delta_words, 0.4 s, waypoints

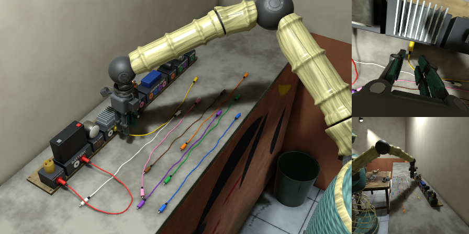R -164 962 1017, -1 100 1, 60 0 80, 34. Base. Camera 2053, 0 67 74, 100 0 0

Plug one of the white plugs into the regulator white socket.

R right 59 up 8 away 31 cw 31 tipright 1 close 1 B500500500
